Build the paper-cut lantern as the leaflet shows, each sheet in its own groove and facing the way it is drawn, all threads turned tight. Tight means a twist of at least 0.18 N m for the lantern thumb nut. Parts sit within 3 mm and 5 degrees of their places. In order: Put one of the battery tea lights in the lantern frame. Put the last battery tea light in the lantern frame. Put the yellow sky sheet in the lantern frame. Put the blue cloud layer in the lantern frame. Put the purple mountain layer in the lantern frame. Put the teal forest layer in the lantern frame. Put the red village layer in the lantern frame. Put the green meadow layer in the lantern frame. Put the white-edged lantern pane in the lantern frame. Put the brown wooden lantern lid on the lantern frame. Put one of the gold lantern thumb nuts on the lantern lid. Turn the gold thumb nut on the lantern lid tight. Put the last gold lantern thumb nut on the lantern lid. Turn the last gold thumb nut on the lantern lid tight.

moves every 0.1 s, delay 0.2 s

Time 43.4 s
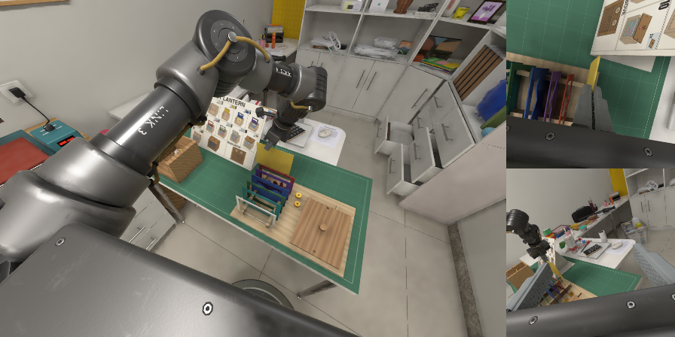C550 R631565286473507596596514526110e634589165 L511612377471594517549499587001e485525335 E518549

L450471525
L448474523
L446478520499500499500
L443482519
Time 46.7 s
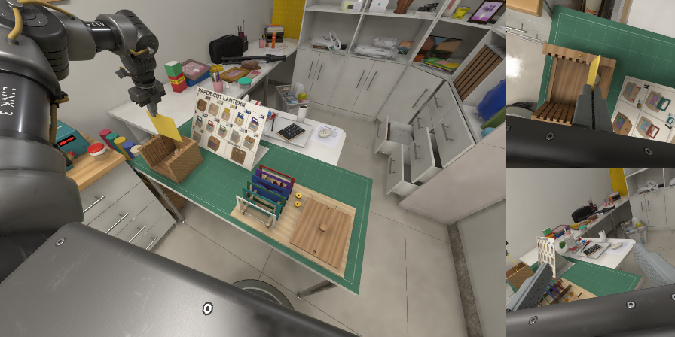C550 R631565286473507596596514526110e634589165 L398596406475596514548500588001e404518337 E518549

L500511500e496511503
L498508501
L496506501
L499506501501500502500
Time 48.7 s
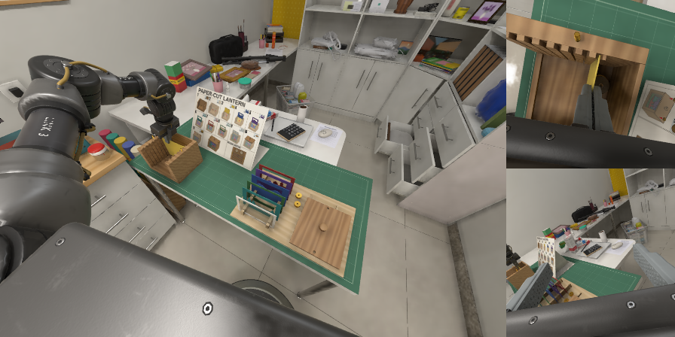C550 R631565286473507596596514526110e634589165 L399631405470594517549500587001e401541342 E518549

hold
hold
hold
hold
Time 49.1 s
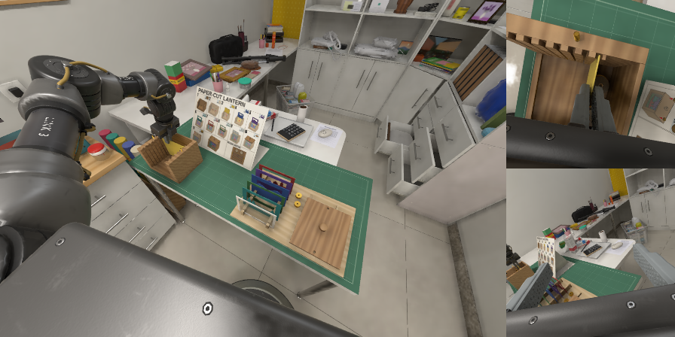C550 R631565286473508596596514526110e634589165 L399631405470594517549500587006e401541342 E518549

hold
hold
hold
L500500499
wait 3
L500482500
L502465499
L516459492
L531469482
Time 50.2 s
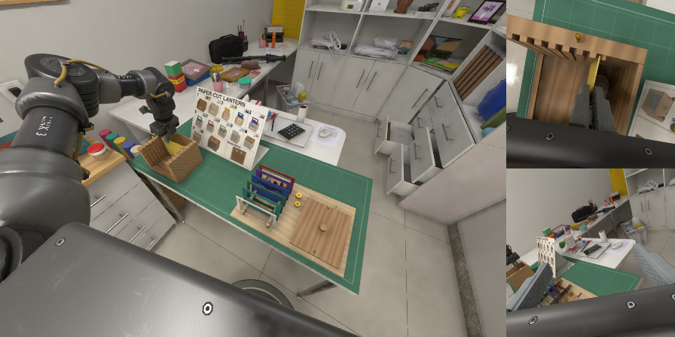C550 R631565286473508596596514526110e634589165 L399628405470594517549500587006e400540341 E518549

L545481476
L551488473e512485502
L554493473499500499500e520481504
L555496471e527477505
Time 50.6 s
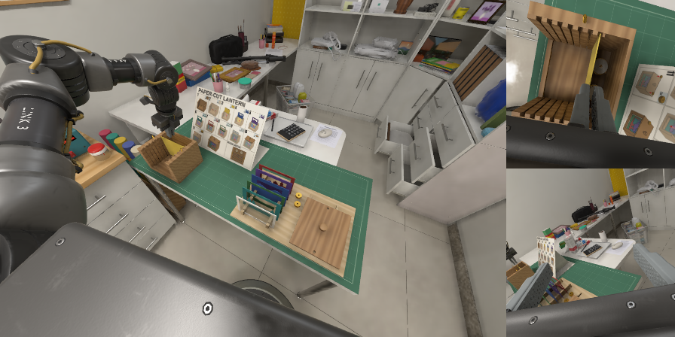C550 R631565286473507596596514526110e634589165 L411617399470594517549500587006e400532340 E518549

L554498471e530480506
L555500470e533485507
L554503471e536485506
L554505471499500499500e538488506
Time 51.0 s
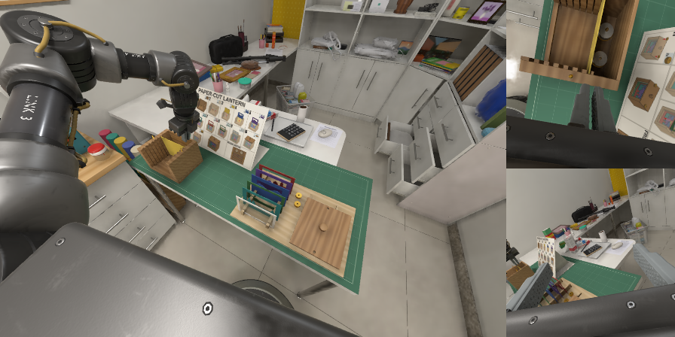C550 R631565286473507596596514526110e634589165 L431615389471594517549499587006e408525342 E518549

L554505471e540494507
L555505471e540496506
L554505472e547492503
L554504472e549491501
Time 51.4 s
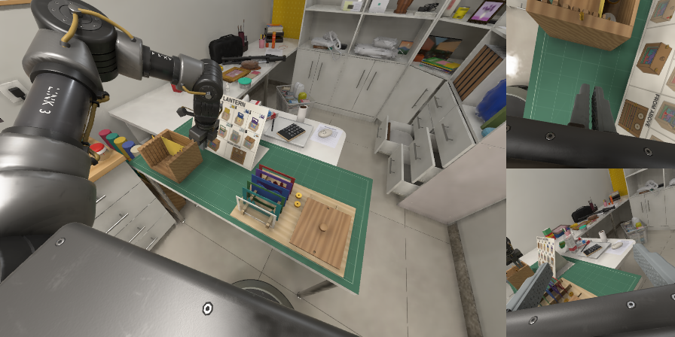C550 R631565286473508596596514526110e634589165 L452616378471594516549500587006e422521344 E518549

L554504471e549496500
L554504471499500499500e545502500
L554505471e548502497
L554505472e554495491
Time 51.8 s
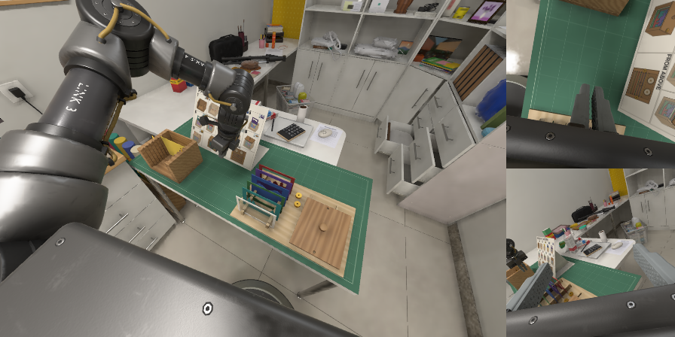C550 R631565286473507596596514526110e634589165 L471618367471594516549500587006e440518345 E518549

L554506471e556497488
L554507472e553502488
L554511471e549511489
L549513474500500499500e546513488
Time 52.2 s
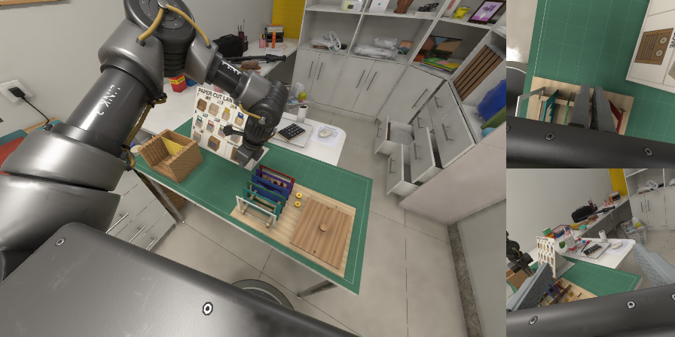C550 R631565286473508596596514526110e634589165 L492620356472595516549500587006e460518342 E518549

L533510482
L515504492
hold
hold
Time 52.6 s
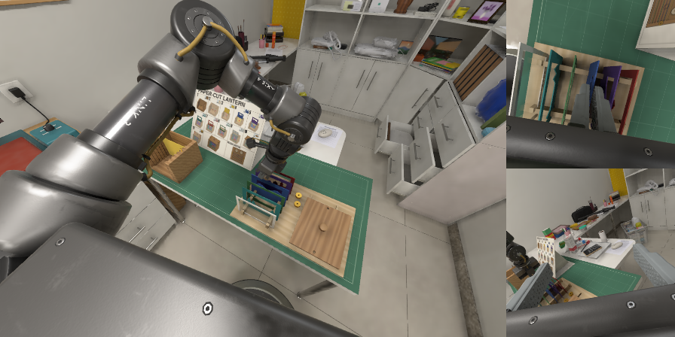C550 R631565286473507596596515526110e634589165 L508624348472595516549500587006e477522338 E518549

hold
L500500500
L501502500500500500512
L501511502
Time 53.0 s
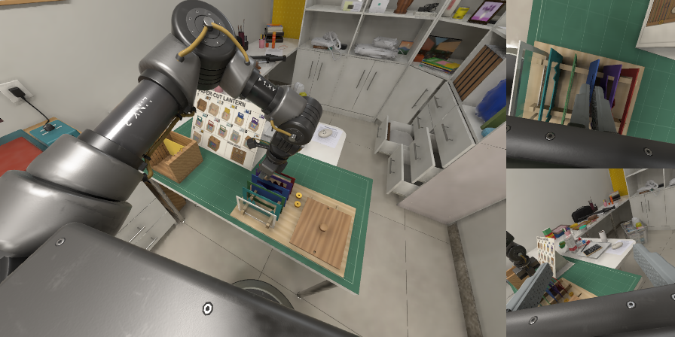C550 R631565286473508596596514526110e634589165 L508624348473595516549499587006e478522338 E518549

L500520504
L499524502499500501500
L499520500
L499513498500500500500
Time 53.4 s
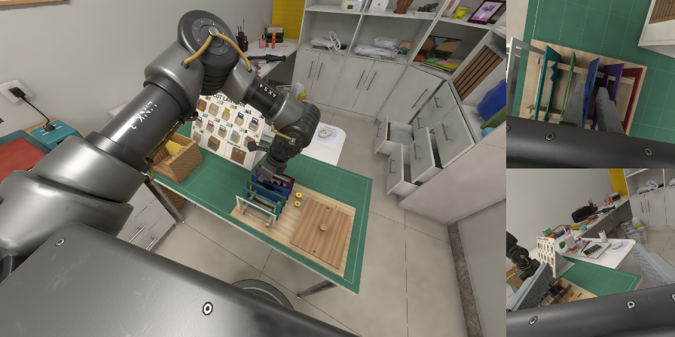C550 R631565286473507596596514526110e634589165 L508628349473595516549500587018e478525339 E518549

L500505499
hold
hold
hold
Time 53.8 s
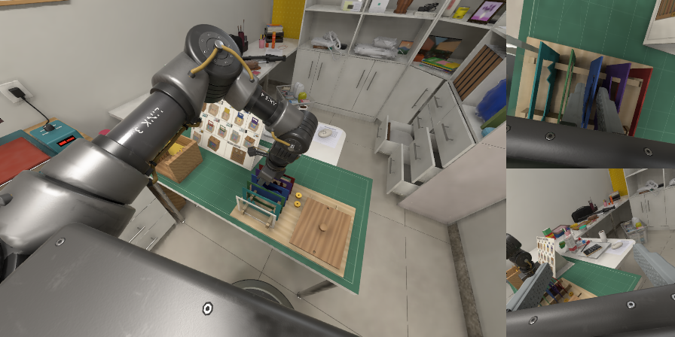C550 R631565286473507596596514526110e634589165 L508633348472595515549500587018e479529339 E518549

L500500500500500500482
hold
hold
hold
L499488501
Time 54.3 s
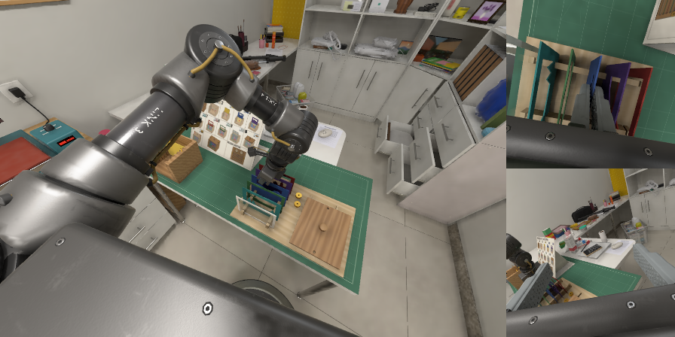C550 R631565286473507596596514526110e634589165 L508633348472595515549500587002e479529339 E518549

L497467502
L490451506
L478449512e470459498
L466457518e460465501
